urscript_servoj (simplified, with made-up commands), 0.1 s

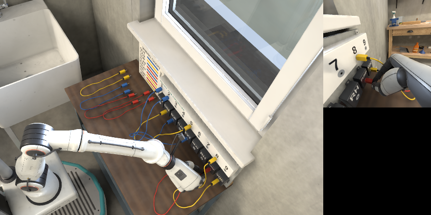R joints 31 14 97 -50 29 100, 684 -409 69, 64 -3 -77, -4 -100 0, 0, tips 21 54 177, 24 77 179, 9 64 89, -15 61 80, -32 59 72. Torso joints 179. Base. Camera 226 -631 1248, 35 43 -83, 83 -56 7
servoj([0.5388, 0.2408, 1.6863, -0.8664, 0.5063, 1.7410])
rq_move(255)
set_thumb([0.021, 0.054, 0.177])
set_index([0.024, 0.077, 0.179])
set_middle([0.009, 0.064, 0.089])
set_ring([-0.015, 0.061, 0.080])
set_little([-0.032, 0.059, 0.072])
set_torso([0.179])
set_base([0.000, 0.000, 0.0000])

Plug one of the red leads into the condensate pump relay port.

servoj([0.5398, 0.2388, 1.6874, -0.8613, 0.5053, 1.7350])
set_thumb([0.021, 0.054, 0.175])
set_index([0.023, 0.078, 0.177])
set_middle([0.009, 0.062, 0.099])
set_ring([-0.014, 0.059, 0.085])
set_little([-0.031, 0.058, 0.076])
set_base([0.000, 0.000, -0.0001])
